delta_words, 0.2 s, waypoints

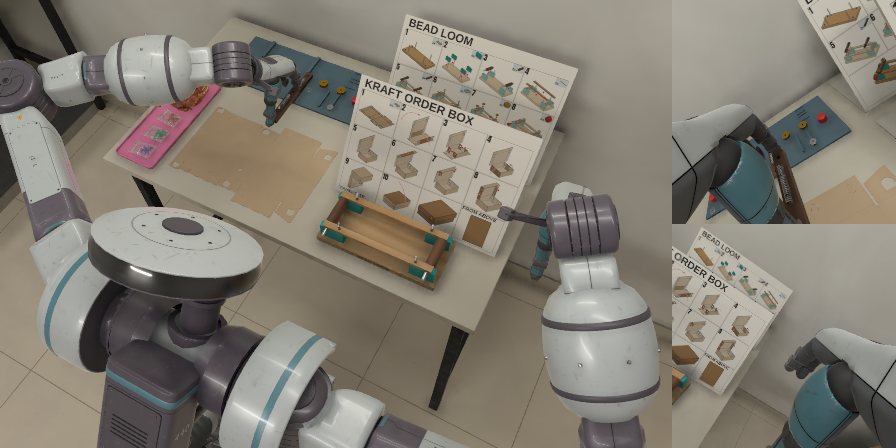R 331 941 547, -1 100 0, 47 0 88, 119, tips 21 -14 152, 30 130 154, 6 130 155. L -181 1129 1064, 1 100 3, -48 3 -87, 75, tips 21 7 154, 21 -120 155, 8 -56 79. Base. Camera 2068, -4 85 53, 100 5 0

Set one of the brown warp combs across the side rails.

R right 0t500500500i500500500 L right 12 down 1 near 65 tipnear 1 close 15t500485502i501515502m500501501 B500500500
